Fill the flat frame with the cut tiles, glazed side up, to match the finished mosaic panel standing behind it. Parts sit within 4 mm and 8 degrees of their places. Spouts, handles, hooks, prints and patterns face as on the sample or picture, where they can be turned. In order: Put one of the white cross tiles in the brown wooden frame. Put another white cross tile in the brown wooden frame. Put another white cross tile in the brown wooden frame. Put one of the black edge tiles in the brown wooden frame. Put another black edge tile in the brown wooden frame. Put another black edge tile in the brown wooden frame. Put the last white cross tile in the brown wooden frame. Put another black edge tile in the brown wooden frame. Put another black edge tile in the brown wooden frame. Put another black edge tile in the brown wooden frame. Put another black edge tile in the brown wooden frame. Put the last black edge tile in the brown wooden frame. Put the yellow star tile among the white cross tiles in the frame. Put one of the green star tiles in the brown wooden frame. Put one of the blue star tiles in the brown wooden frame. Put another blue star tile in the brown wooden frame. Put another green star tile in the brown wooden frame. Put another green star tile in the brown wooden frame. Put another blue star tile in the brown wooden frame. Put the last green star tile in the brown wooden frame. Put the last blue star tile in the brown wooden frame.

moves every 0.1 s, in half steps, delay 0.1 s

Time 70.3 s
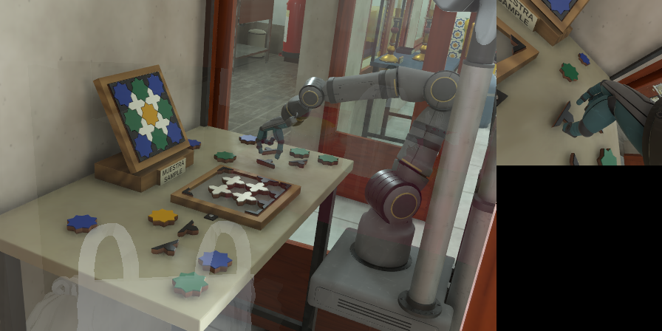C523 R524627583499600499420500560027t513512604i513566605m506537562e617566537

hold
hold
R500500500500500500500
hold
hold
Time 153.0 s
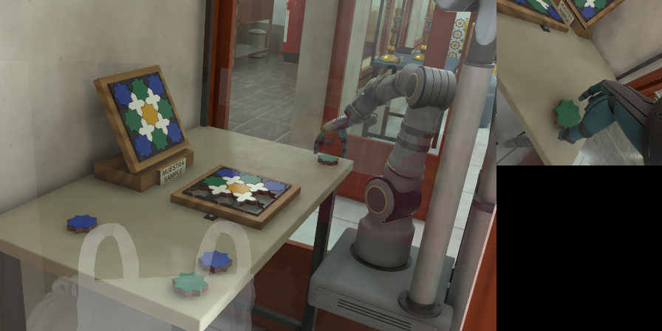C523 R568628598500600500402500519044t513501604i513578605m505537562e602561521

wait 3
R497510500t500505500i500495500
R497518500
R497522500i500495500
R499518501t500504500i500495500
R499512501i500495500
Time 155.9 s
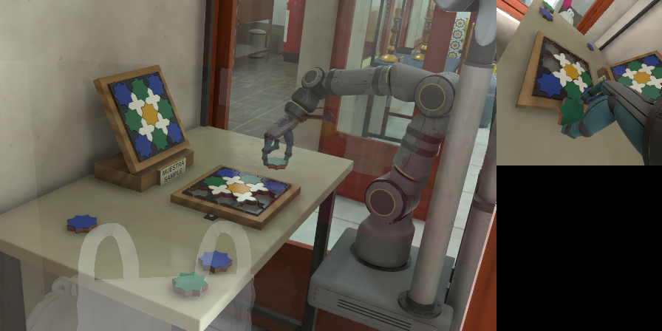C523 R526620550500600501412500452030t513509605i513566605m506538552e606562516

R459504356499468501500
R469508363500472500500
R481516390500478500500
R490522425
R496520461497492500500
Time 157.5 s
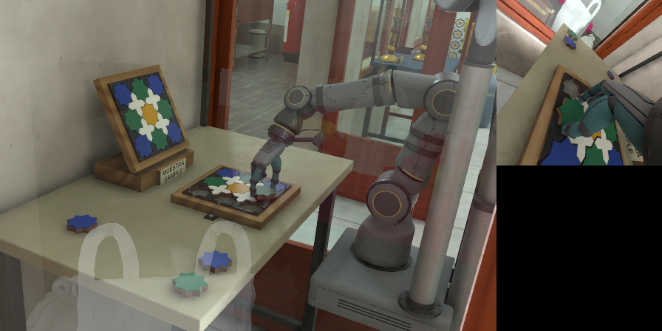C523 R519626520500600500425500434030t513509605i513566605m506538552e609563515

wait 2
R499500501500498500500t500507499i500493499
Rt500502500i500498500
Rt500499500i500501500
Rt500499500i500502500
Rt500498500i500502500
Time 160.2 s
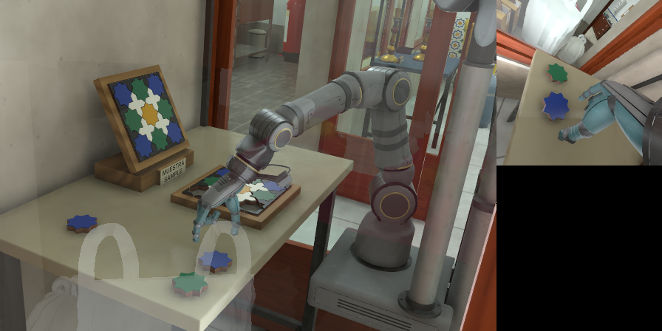C523 R495624458501600501411501455044t513501605i512578605m505536562e577563521

R504522487
R501512496
hold
hold
hold
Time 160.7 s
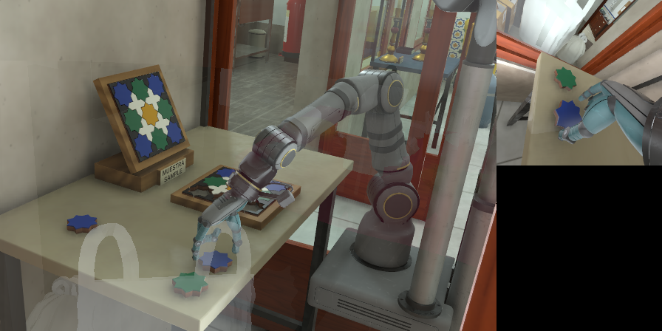C523 R496629453500600501409500458044t513501605i512578605m505536562e574564519

hold
R500508506t500504500i500496500
R500516506499502501500
R500520506t500504500i500496500
R500518503t500504500i500496500
Rt500504500i500495500
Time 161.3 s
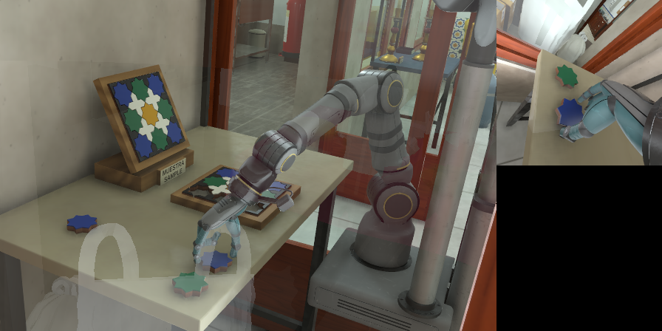C523 R496631454500600500409500459038t513504605i513574605m505536562e574564519

hold
Rt500503500i500495500
Rt500503500i500495500
Rt500503500i500495500
R500496503t500501500i500498500
R500482503t501506500i501494500m500500498
R502462507t500508499i501493499m500500497
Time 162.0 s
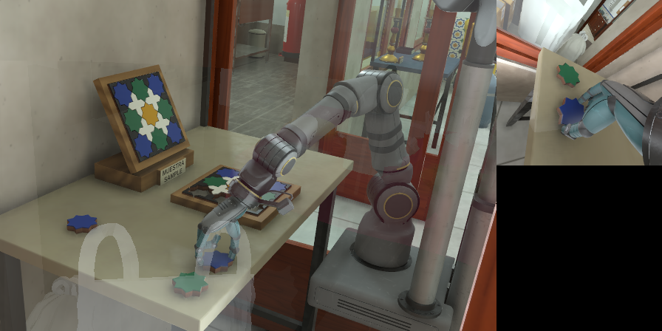C523 R496632454499600500409500459031t513508605i512567605m505536562e574564519

R508442529499496499500
R517432559500490500500t500509499i501491499m500500497
R528442594500484500500m500500497
R536460617500482500500
R541480633501480499500i500491499m500500497
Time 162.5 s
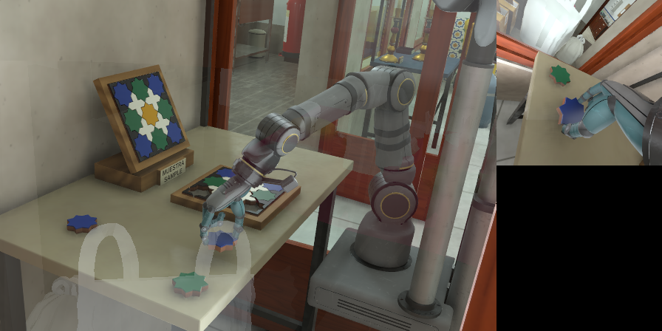C523 R498623460500600500410500456029t513509604i513567605m506536558e582562521

R542490637500478500500
R542494640500478500500
R542496640497478500500m500500498
R542502637499478499500
R542508629499480499500
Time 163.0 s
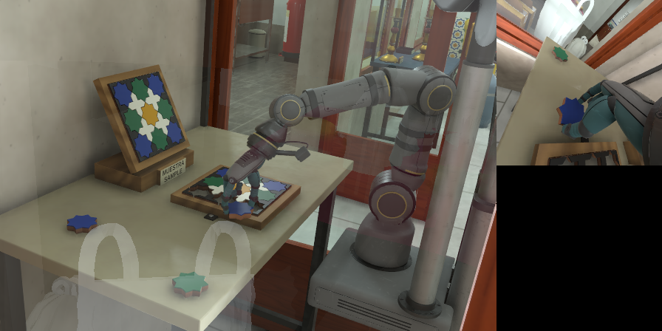C523 R505620486499600500417499444029t513509604i512566605m506536555e602561519

R532518601501484499500m500501499
R523524570501488499500
R511522538
R505516521
hold
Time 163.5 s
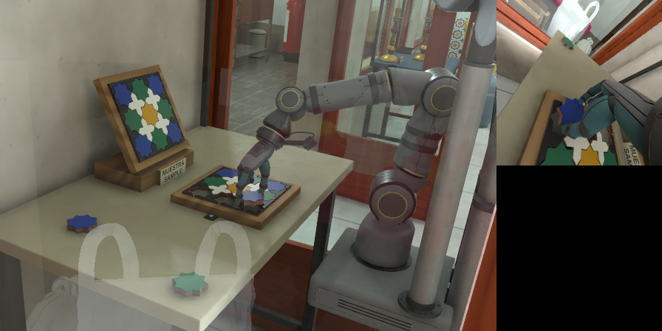C523 R511623505499600500424499435030t513509604i512566605m506537553e606562520

hold
hold
hold
R499504501500498500500
R500510500500496500500
R500512500
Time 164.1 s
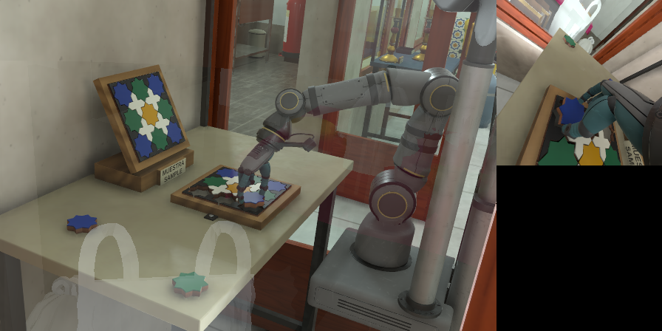C523 R512624506500600500424500435030t513509604i512566605m506537553e606562520

R500512500
R499510501
hold
hold
hold
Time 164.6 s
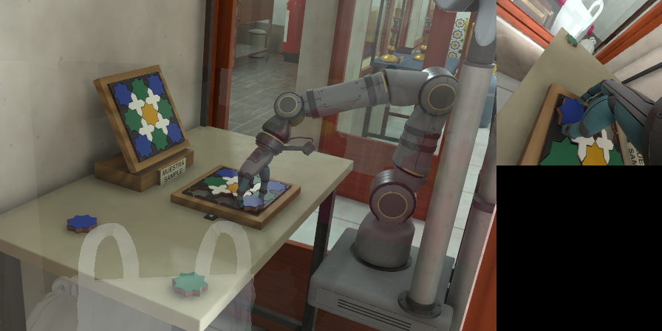C523 R511627506500600500425500434030t513509604i512566605m506537553e605562520

hold
Rt500505500i500496500
Rt501500500i500499500
Rt500499500i500501500
Rt500498500i500502500
Rt500498500i500502500
Rt500497500i500503500
R500498500t500492500i501510500m500499503
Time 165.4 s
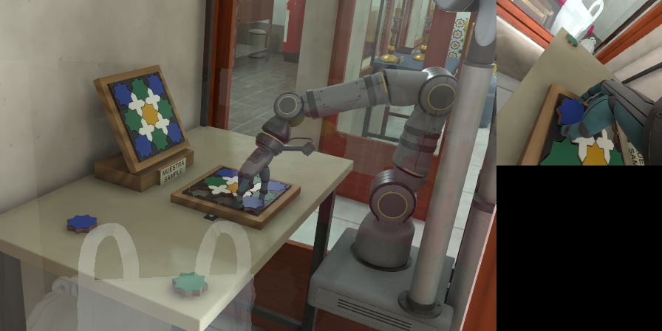C523 R511627506500600500425500434033t513507604i512569605m506537553e605562520

R500492500t500494500i501509500m500500505
R500480500m500500505
R496470496t500499500i500501500m500500505
R476468470500502500500m500500504
R454474438500504500500m500500504
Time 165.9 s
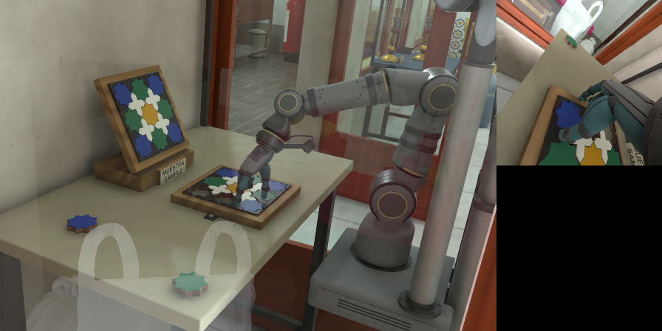C523 R511625505500600500425500433044t513501604i513578605m506537559e605562520

R438484408500508500500
R430492390500510500500
R431496380499514501500
R434498374499516501500
R441498369499520501500
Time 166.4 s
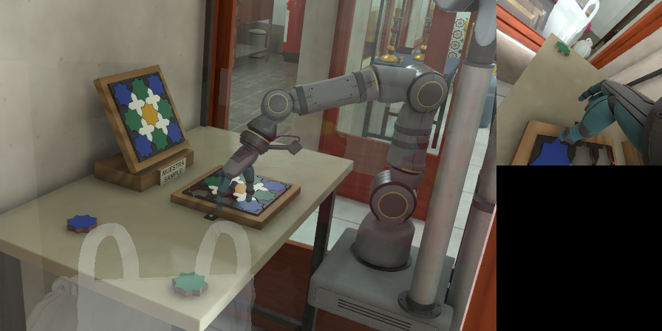C523 R501621489501600501422501437044t513501604i513577606m506537562e595561521

R446498366499522501500
R453498365497526503500
R458498363497528503500
R463500363497532503500
R469504363499534501500
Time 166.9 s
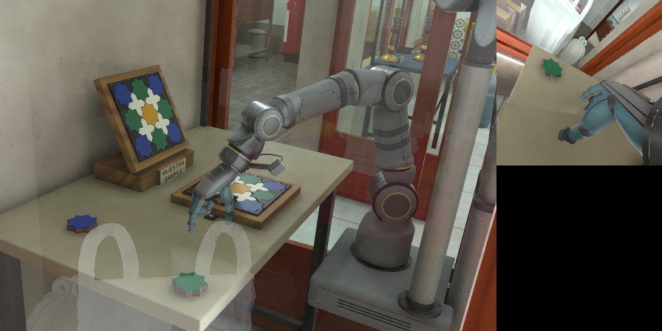C523 R491621463501600501414501450044t513501604i513577606m506537562e577563521

R476514367499536501500
R482524378499534501500
R491534410499528501500
R496536445
R499530475
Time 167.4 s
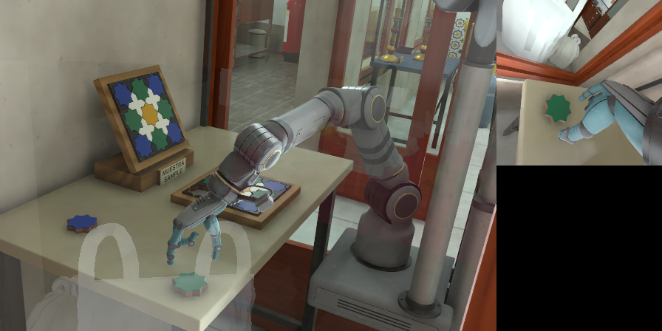C523 R486624438501600500405501470044t513501604i513577606m506537562e562572507

R498520490499504501500
hold
hold
hold
hold
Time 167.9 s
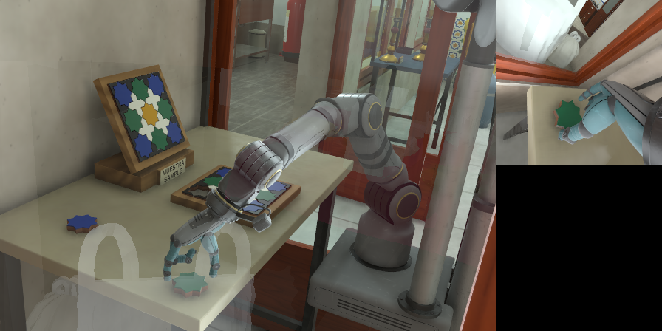C523 R486629434500600500403500474044t513501604i513577606m506537562e561574504

R500510503t500503500i500498500
R502518504501500501500t500505500i500496500
R502522504
R500518503t500505500i500496500
Rt500504500i500496500
Rt500504500i500496500
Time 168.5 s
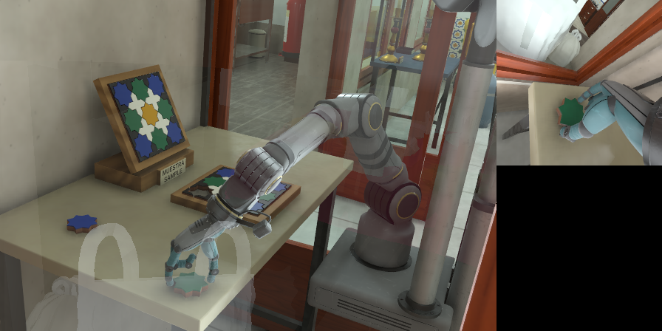C523 R486632435499600500403500474037t513505604i513573606m506537562e561574504

Rt500503500i500496500
Rt500504500i500496500
Rt500504500i500496500
R500496503t500501500i500499500
R500480503t500505500i500495500m500500499
R502460507t501508499i501492499m500500497
R506440532500504500500
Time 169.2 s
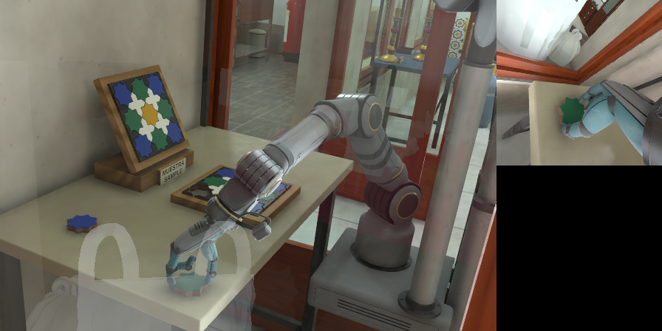C523 R486632435500600500403500474031t513509604i513569606m506537562e561574504

R508432565500508500500t501509499i501491499m500500497
R514442603500512500500t500509499m500500497
R518460625500514500500
R521480639500516500500m500500497
R523490646501518499500
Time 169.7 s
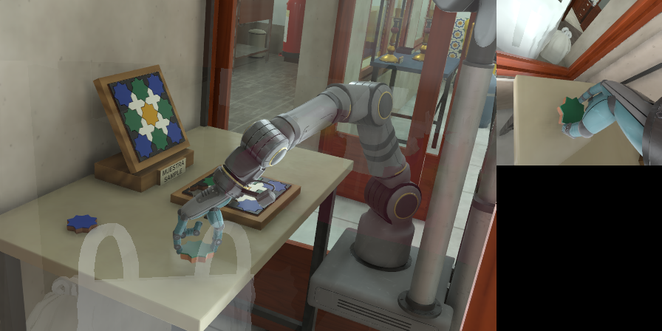C523 R488621447499600500402499479029t513510604i513568605m506537558e568568511

R523496649501520499500
R522498651501520499500m500500498
R522498651499518499500
R523498649500518500500
R523498649500518500500m500501498
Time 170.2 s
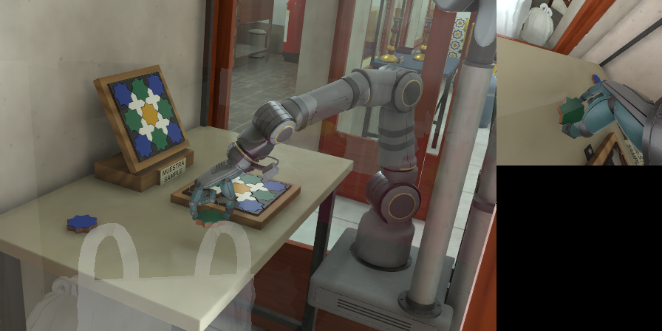C523 R492620475499600500400499491029t513510604i513568605m506537555e585561520

R522500648501518499500
R521504645501518499500
R520510635501518499500
R516516607
R510522572500510500500
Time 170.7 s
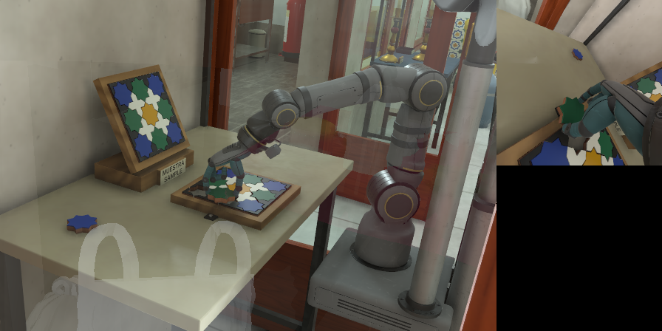C523 R496621504500600500400500503030t513510604i513568605m506538553e598561523

R506520541
R502516521
hold
hold
hold
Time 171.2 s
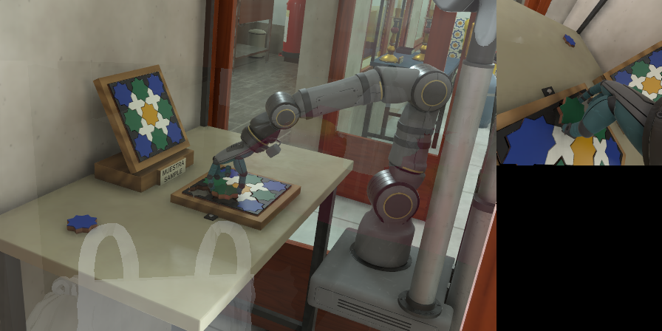C523 R497624513500600500400499507030t513510604i513568605m506538553e600561524

hold
R501504501500502500500
R501508501
R501512501499502499500
R499514501
R499512501
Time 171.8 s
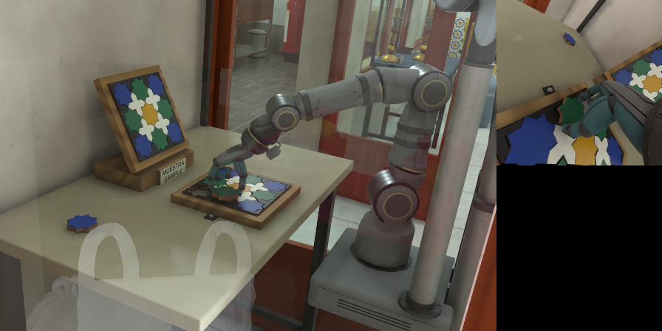C523 R498625513500600500400500508030t513510604i513568605m506538553e600561523

hold
hold
hold
Rt501504500i500496500
Rt500499500i500499500
Ri500501500
